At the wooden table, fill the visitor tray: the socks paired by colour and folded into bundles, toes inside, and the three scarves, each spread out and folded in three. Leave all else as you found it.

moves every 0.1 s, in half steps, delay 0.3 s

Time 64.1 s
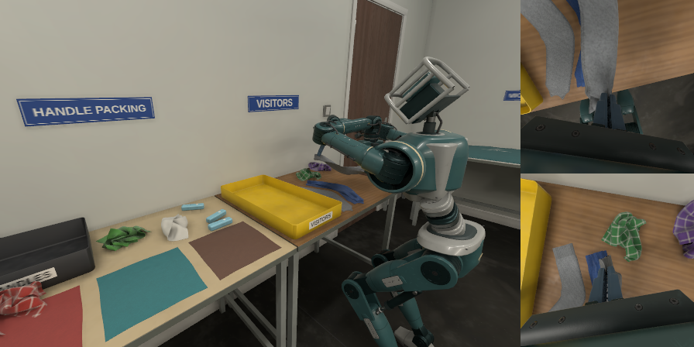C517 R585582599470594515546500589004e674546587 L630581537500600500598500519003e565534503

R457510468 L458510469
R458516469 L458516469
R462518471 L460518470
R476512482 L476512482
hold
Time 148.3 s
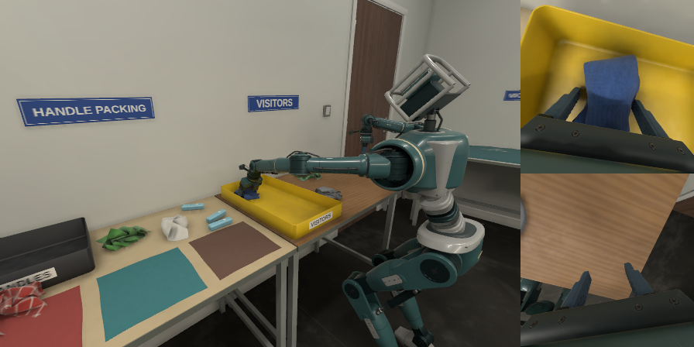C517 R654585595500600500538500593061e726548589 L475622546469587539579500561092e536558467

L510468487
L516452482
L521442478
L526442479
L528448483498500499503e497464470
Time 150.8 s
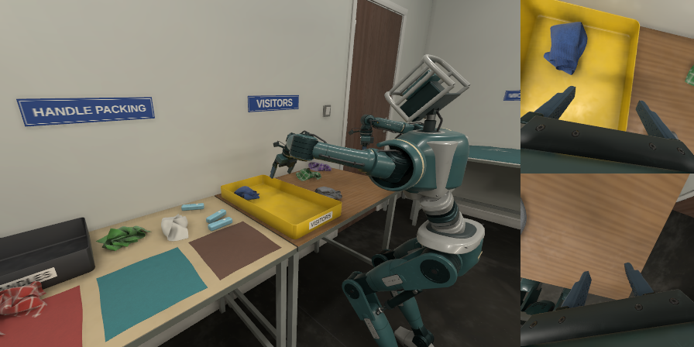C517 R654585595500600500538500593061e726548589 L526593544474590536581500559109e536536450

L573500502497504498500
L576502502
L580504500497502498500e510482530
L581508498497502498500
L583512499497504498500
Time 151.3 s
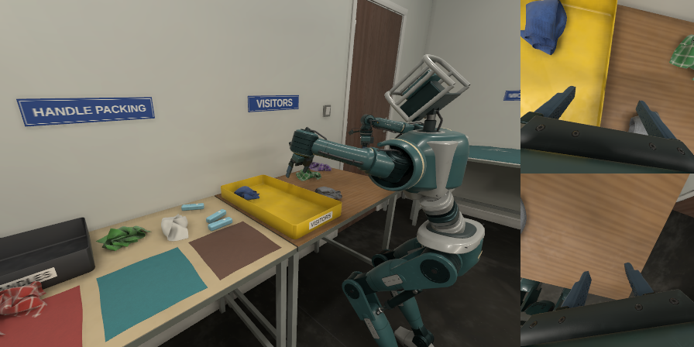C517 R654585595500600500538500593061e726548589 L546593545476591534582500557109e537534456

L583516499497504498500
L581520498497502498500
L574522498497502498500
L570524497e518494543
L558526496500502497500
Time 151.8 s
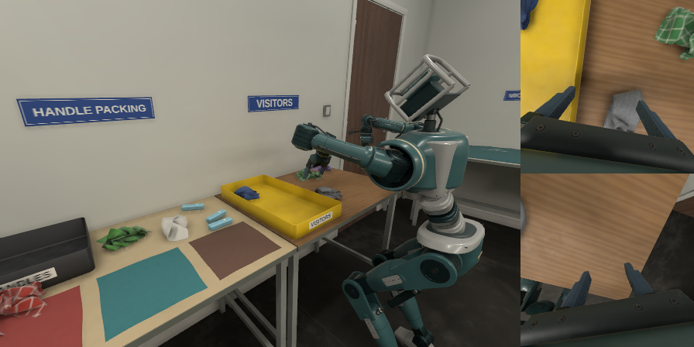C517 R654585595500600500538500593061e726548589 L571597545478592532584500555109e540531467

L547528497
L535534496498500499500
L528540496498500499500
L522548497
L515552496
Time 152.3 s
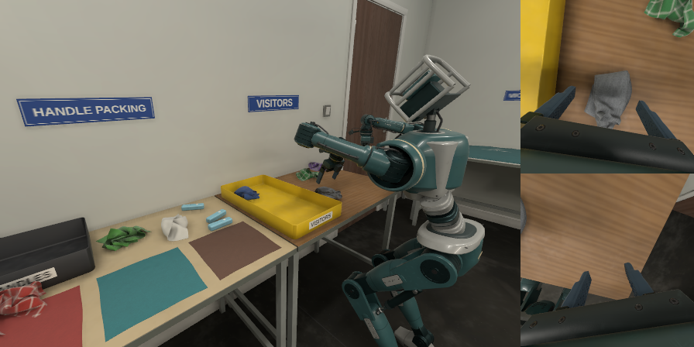C517 R654585595500600500538500593061e726548589 L584605545480593532584500554109e544532478

L508534499
L503512500
hold
hold
L500512500
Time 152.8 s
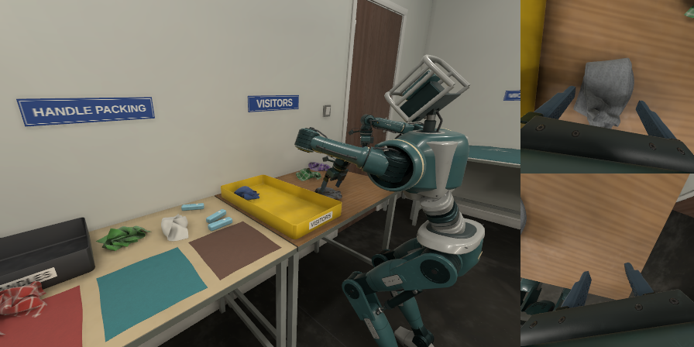C517 R654585595500600500538500593061e726548589 L588614544480593532584500554109e545537483

L500524500e501506506
L500530500
L499530502
L500530500
L498528499
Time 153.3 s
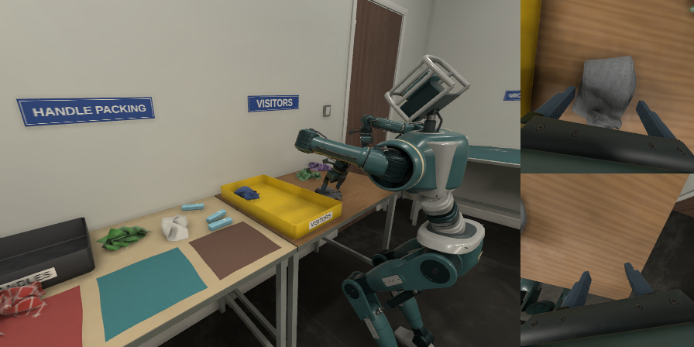C517 R654585595500600500538500593061e726548589 L587619544480593532584500554109e545539484

L498518499
hold
hold
L500504500500500497460
L500504500500500497460
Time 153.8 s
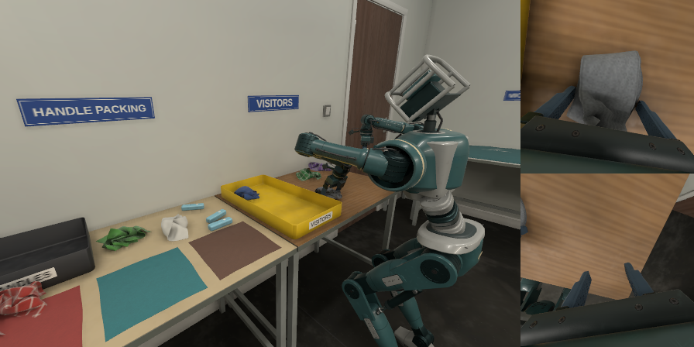C517 R654585595500600500538500593061e726548589 L587624544479593531584501554109e545542485

L502504501502500497460
L506504502502500497490
L508504503502502497490
L503504502500502497490
L502504501500500497460
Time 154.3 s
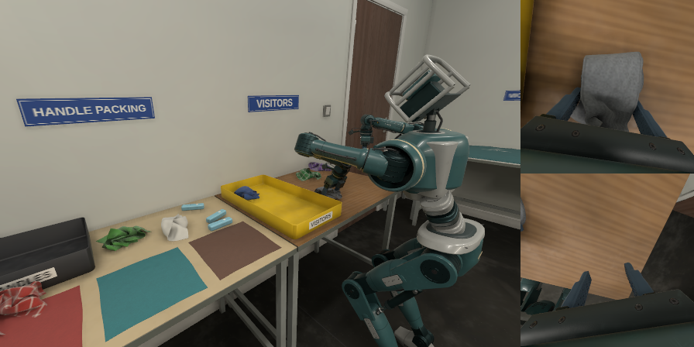C517 R654585595500600500538500593061e726548589 L587624544479593531584501555085e545542485

L503504502502500497490
L502504501502500497490
L502504501501500498490
L502504501500500497490
L505504504501502496490
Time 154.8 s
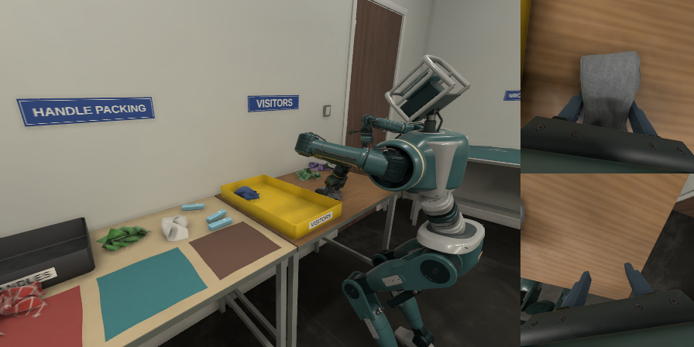C517 R654585595500600500538500593061e726548589 L587624544479593531584501555063e545543485

L503504502502500497490
L503504502502500497490
L503504502501502498490
L505504504502502497490
L505504504502500497490
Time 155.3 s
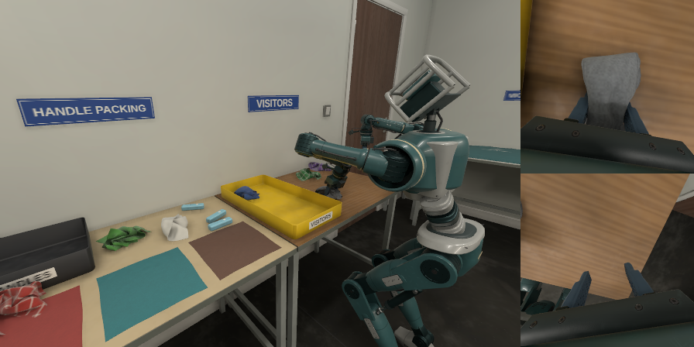C517 R654585595500600500538500593061e726548589 L587624544479593531584501555040e545543485

L505504504500500497490
hold
L505504504502502497497
hold
hold
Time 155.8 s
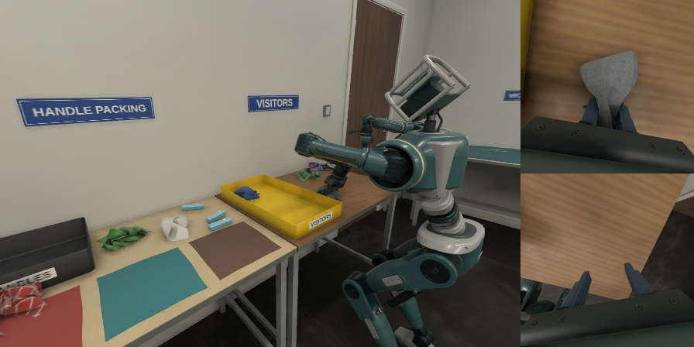C517 R654585595500600500538500593061e726548589 L587624544479593531584501554023e545543485

hold
hold
L500476503
L500448503e501466488
L496436502500500500500e499456482
L493440502
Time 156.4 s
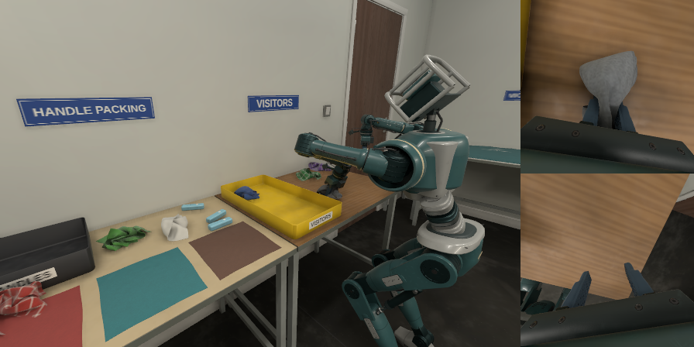C517 R654585595500600500538500593061e726548589 L587620544480593532584500554022e545542484

L488448503
L481450506
L470454507502498501500
L461456509
L454460511502498501500
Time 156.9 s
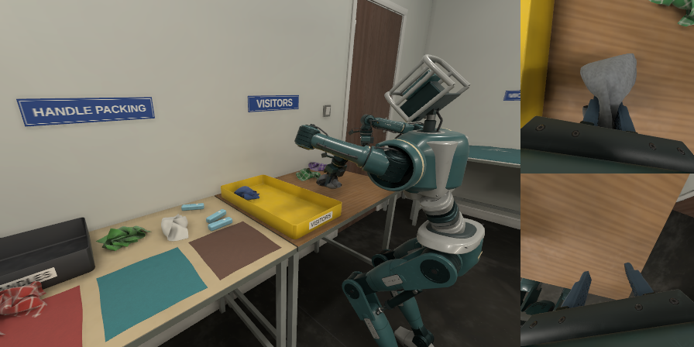C517 R654585595500600500538500593061e726548589 L585606545480593532584499554022e544533479

L446462515503496502500
L438468516503496502500
L438472516503496502500e493492472
L460482510
hold
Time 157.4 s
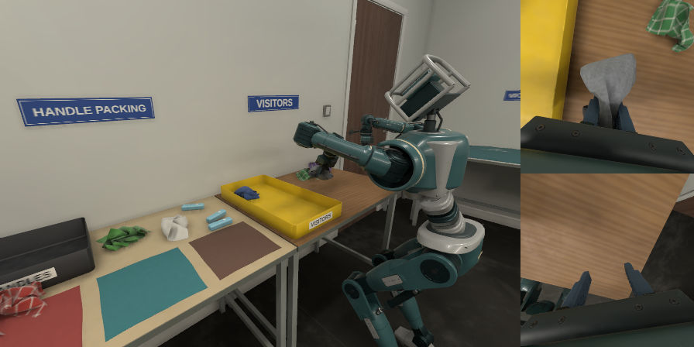C517 R654585595500600500538500593061e726548589 L571595548478592533583499556022e542530470

hold
L500500500
hold
L486500499
L454498498502498501500
L431496499502496501500
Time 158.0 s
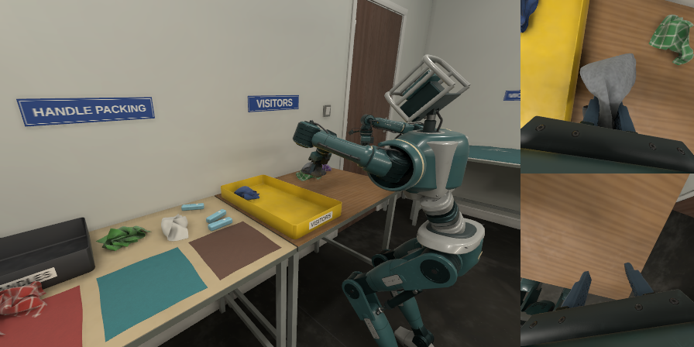C517 R654585595500600500538500593061e726548589 L566593549477591534582499557022e541529468

L424496501502496501500
L425496504502496501500
L425498507502496501500
L426498509502496501500
L428498513e498504493
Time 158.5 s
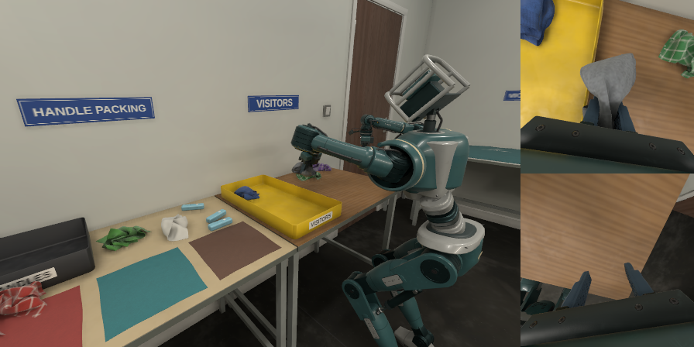C517 R654585595500600500538500593061e726548589 L549592549475591534580499559022e538533460

L431498516502498501500
L431500519
L430504520503500502500
L428510526
L427518531
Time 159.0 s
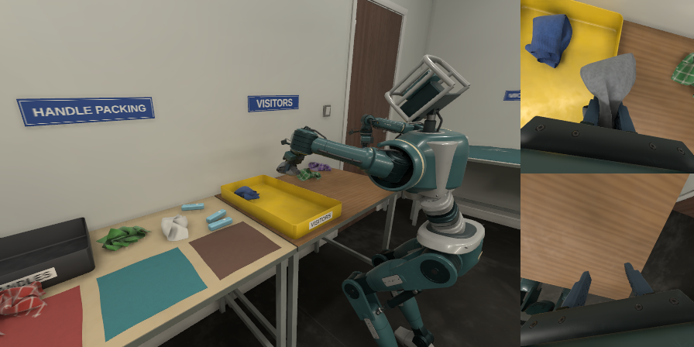C517 R654585595500600500538500593061e726548589 L529592552474590534579499561022e537535459

L428530536502498501500
L433540537
L443544533502500501500
L457546528
L471548526
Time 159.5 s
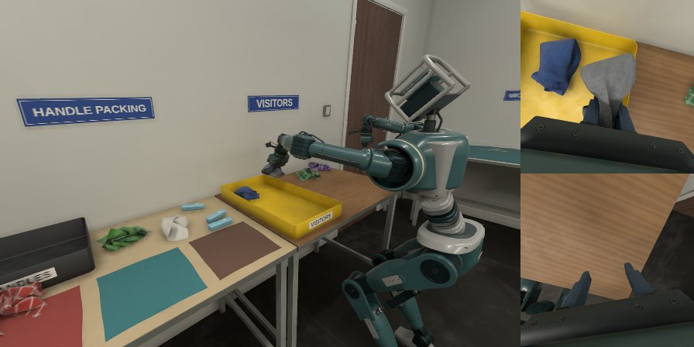C517 R654585595500600500538500593061e726548589 L509599559473590535579499561022e538542467

L482550521502500501500
L488552513
L492548507
L498542503
L500536503
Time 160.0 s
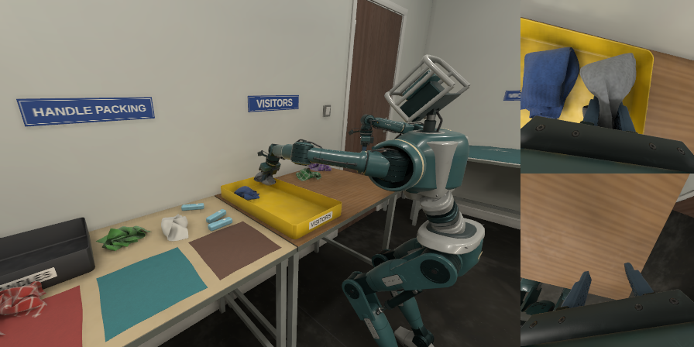C517 R654585595500600500538500593061e726548589 L500612565473589536579500561022e540551476

L500534500
L500526500
hold
hold
hold
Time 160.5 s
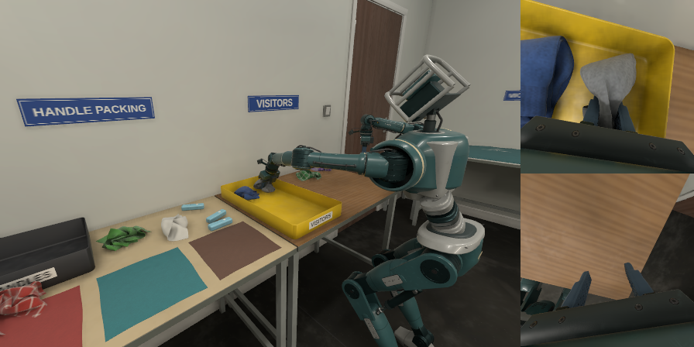C517 R654585595500600500538500593061e726548589 L500622565473589536579500561022e540556478

L500502500500500500520
hold
hold
L500500500
L500500500500500500518
hold
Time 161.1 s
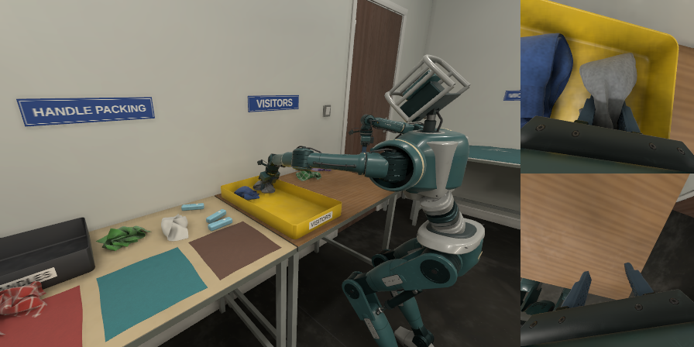C517 R654585595500600500538500593061e726548589 L500622565472589536579500561041e540556478

hold
hold
L500500500500500500514
hold
hold
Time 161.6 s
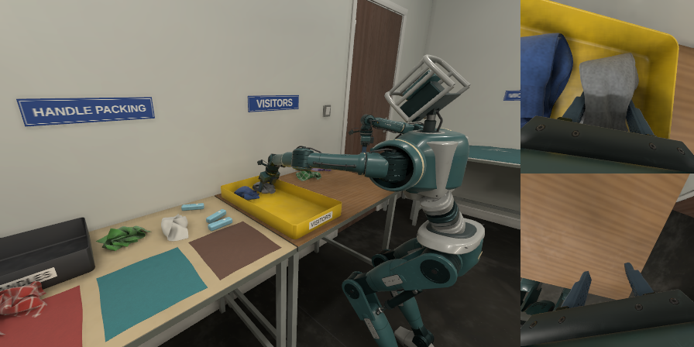C517 R654585595500600500538500593061e726548589 L500622565472589536579500561060e540556478

hold
L500500500500500500511
hold
hold
hold
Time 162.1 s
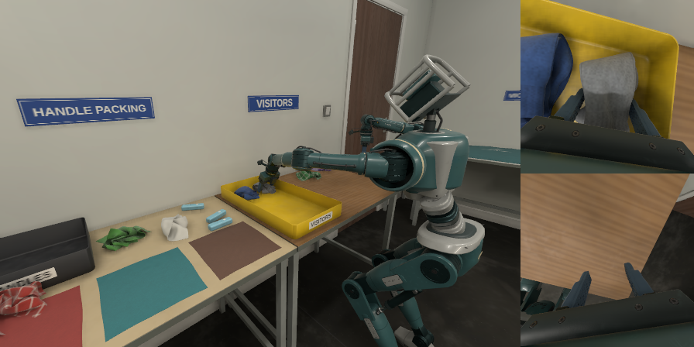C517 R654585595500600500538500593061e726548589 L500622565472589536579500561083e540556478

L500500500500500500507
hold
L500500500500500500503
hold
L501494498e498490499
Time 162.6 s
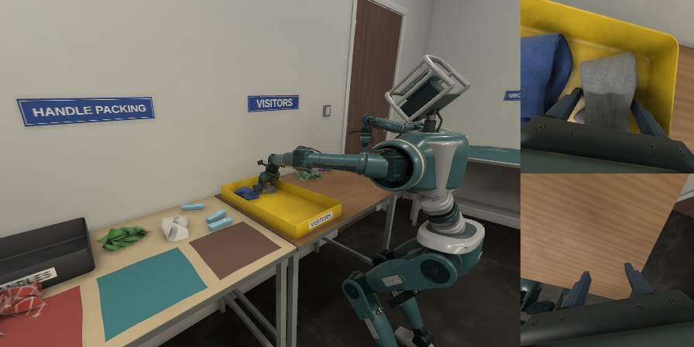C517 R654585595500600500538500593061e726548589 L500622565472589536579500561092e540556478

L504476495e497480490
L506454492e494470481
L508438486
L508428486
L507432490
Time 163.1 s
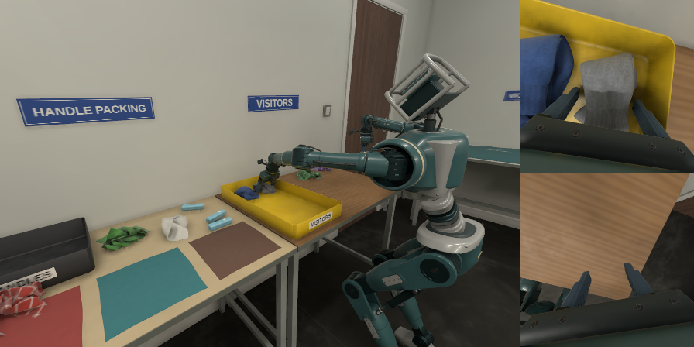C517 R654586595500600500538500593061e726548589 L501619565472589536579500561095e540552476

L509436494500500500497
L508438496
L510440497
L510442500
L507450500
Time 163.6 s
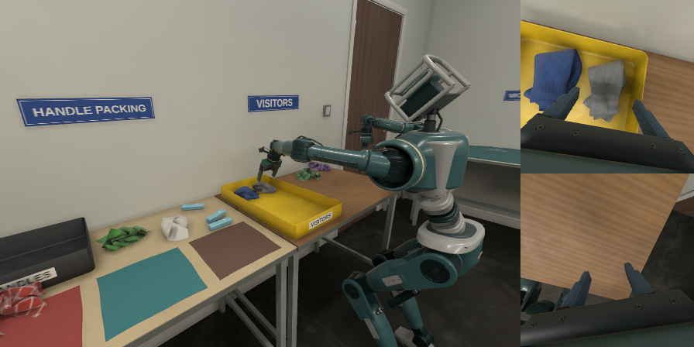C517 R654585595500600500538500593061e726548589 L503599562472589536579500561092e539543471

L504470501
L502492501500500500497
hold
hold
hold
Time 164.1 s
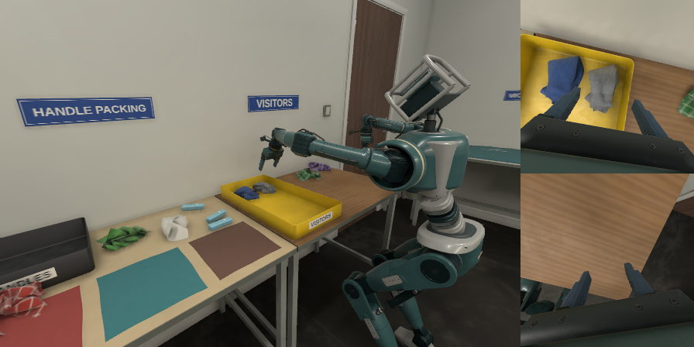C517 R654585595500600500538500593061e726548589 L505588562473589536579499561092e539539470

hold
B500499500
B500495500
B499487500
B498479500
B498473501
B498470501
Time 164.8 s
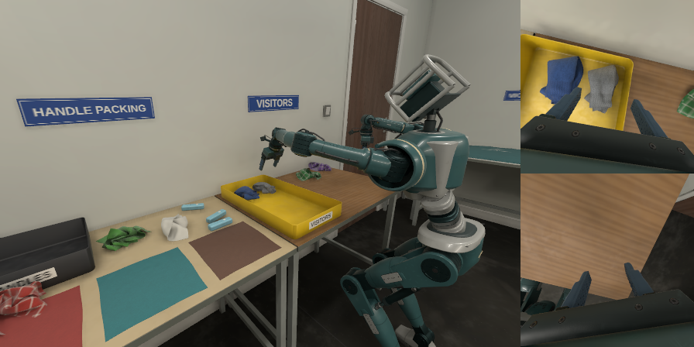C517 R656585596500600500538500593061e728548590 L507589563473589536579499561089e541539472

L500500500 B498469501
B498471500
B499475500
B499481501
B499488501
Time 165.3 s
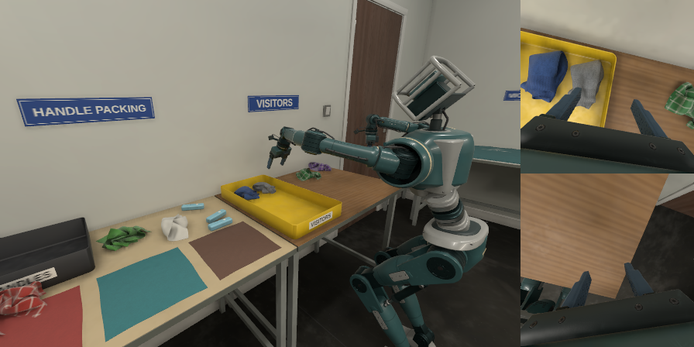C517 R669585605500600500537500593061e741548599 L520588572472589536579499561089e555539480

hold
hold
hold
hold
hold
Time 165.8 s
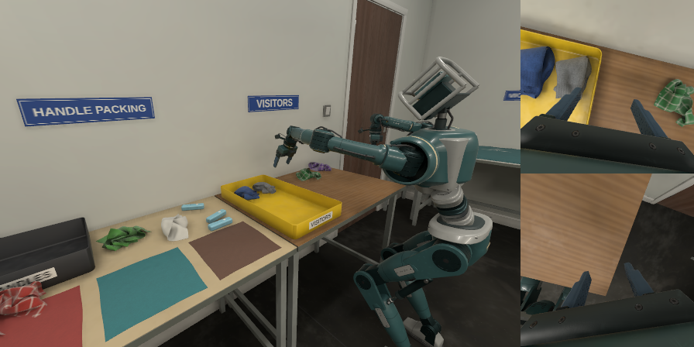C517 R673585608500600500537500593061e746548602 L525588575472589536579499562089e559539483

R467506510502504504497 L516504512500502500494
R435512524506508509494 L533510522498504499488
R424516528507508510500 L541512528498506499500
R425514526506508512500 L540512527500506500494
R424514525506508512500 L540510527500506500500
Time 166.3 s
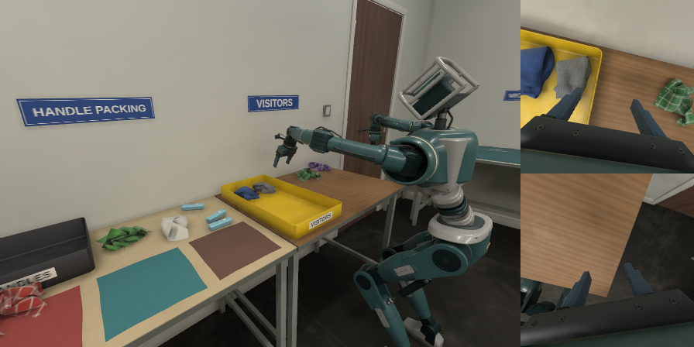C517 R666586611497600502540500592055e741548604 L528589577473589536580499560077e560539485

R422514527506508512496 L540512527498506499494
R422514527507510510500 L538512529498506499500
R425514526509510512497 L538512529498506499494
R425514526508508513500 L538510526500506500500
R424514528506508512500 L540510527500506500493
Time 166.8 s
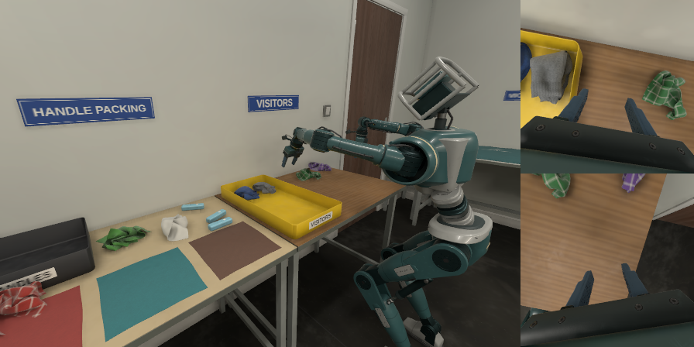C517 R647590617488599507546499589051e725550606 L538592585475590537583500556065e563540492

R422514527506508512500 L540510527498506499500
R422514527508510513495 L540512527498506499494
R425514526509510512500 L540510527498506499500
R425514526507508510500 L540510527500506500494
R425514526506508512500 L538510526500506500500
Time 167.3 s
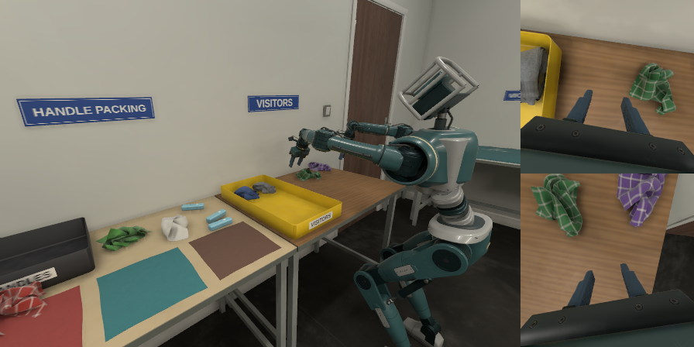C517 R626594624478597514554499584044e710552606 L548595593478590537586500551048e566541499

R429512524506508512500 L536510525498506499500
R455508516 L522506517
R485502506503502502497
L500500500
hold
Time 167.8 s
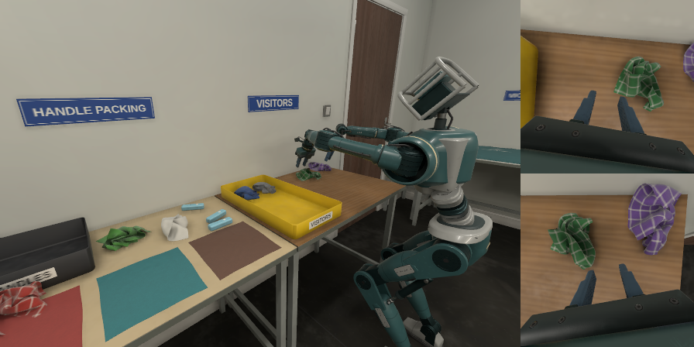C517 R607598630471593521560501580043e695554602 L559598600481591537589500546040e571542506

hold
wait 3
L498498499
hold
hold
hold
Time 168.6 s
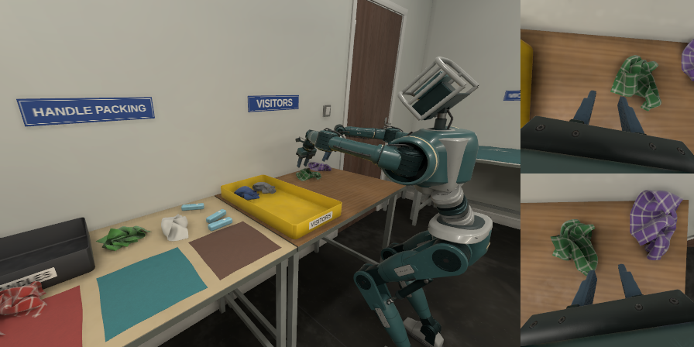C517 R606598631470593523561500580040e695554602 L559598600481591537589500547040e571542506

R532498494496500495500 L530514510497504500497
R566496489492500491500 L558530519494510498496
R580494490492500491500e565488516 L570536523492512497500
R578494489493500490500 L568534523492510497500
R577494488491500488500 L566534522492512497500
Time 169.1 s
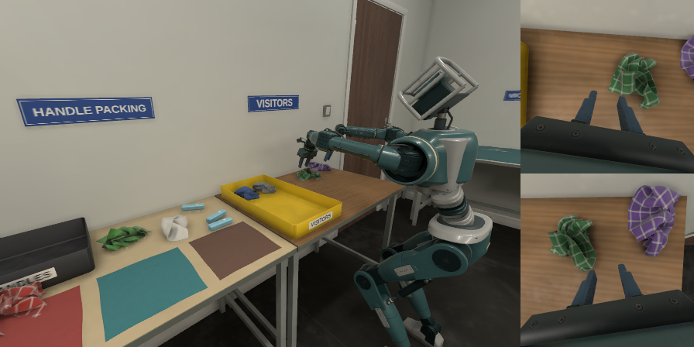C517 R615597629474595519561500580040e701554604 L566602603483592535591500542036e573544509

R577496488490500487500 L568536523492512497496
R578494489491500488500 L568534523492510497500
R574494488493500490500 L563530520494510498500
R546496492493500492500 L539518512
L512506504498502499500
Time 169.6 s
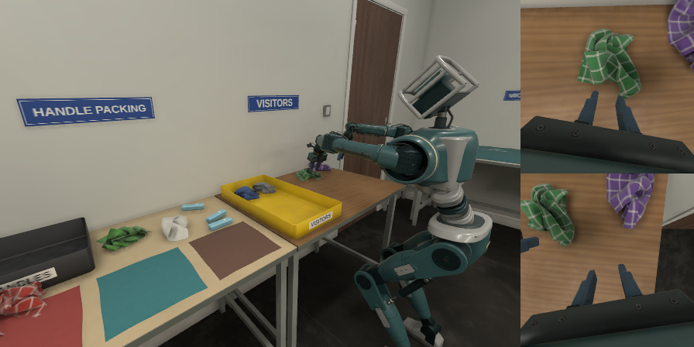C517 R634596627483598513561500580040e717551606 L583610609489595530594500534032e583549519

hold
hold
L509524512500510500504
L516546519498518499500
L512548517497514500500
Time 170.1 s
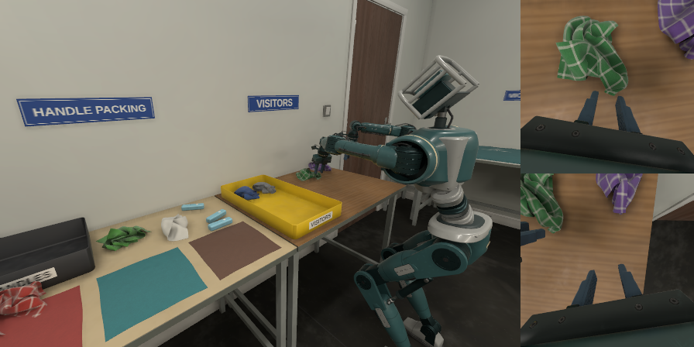C517 R640595626486599510561500580040e721551606 L588613611491595529595500530033e586550522

L503534510
L499524504500500500500
L499518504
L500510503
hold
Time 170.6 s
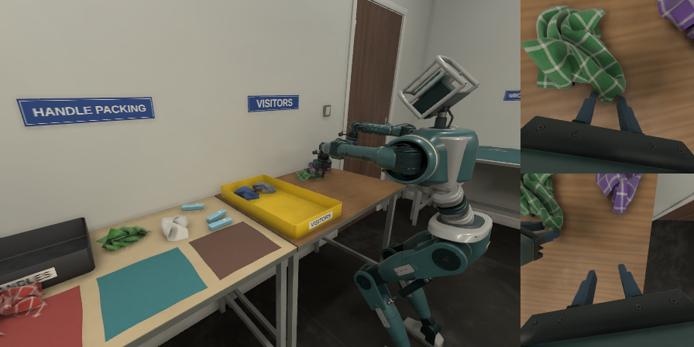C517 R640595626486599510561500580040e721551606 L590623615493596528598500522036e592558526

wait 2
L499504502501500498490
L499504502501500498490
L502504501500500500490
L506504502500500500490
L506504502501500498490
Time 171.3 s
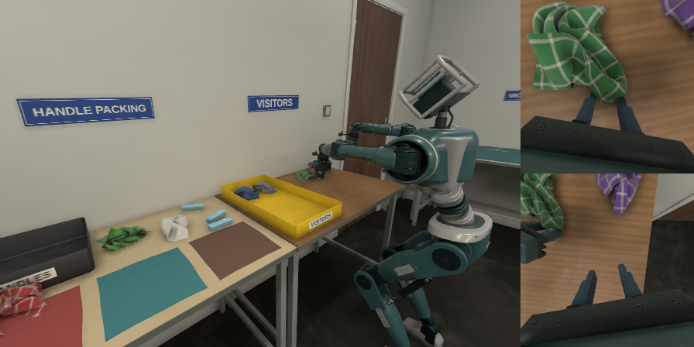C517 R640595625486599510561500580040e721551606 L589624615493596528597500522030e592558526

L504504501501502498491
L504504501500502497492
L504504501500500497495
L504504501
hold
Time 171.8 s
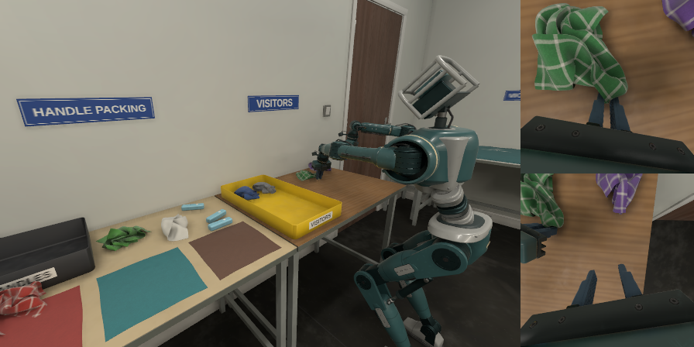C517 R640595625486599510561500580040e721551606 L589624615493596529598501522009e592558526

hold
hold
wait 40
L497476498502500501500
L494446495503500502500
L492428494506500502500
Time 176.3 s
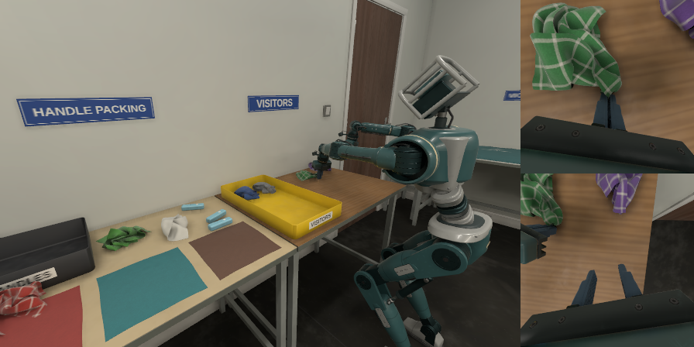C517 R640595625486599510561500580040e721551606 L590624615494596529598500522002e592558526

L494426495507500500500
L492426497509500502500
L492424494509500502500
L493420492509500502500
L496420492510500503500
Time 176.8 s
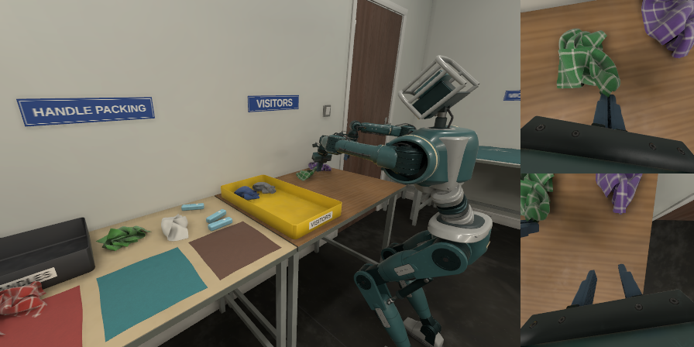C517 R640595626486599510561500580040e721551606 L588606614492593535598500522002e585548521

L498418489512500504500
L498416486513500502500
L499414484516500502500
L502416484515500504500
L502416484515500504500
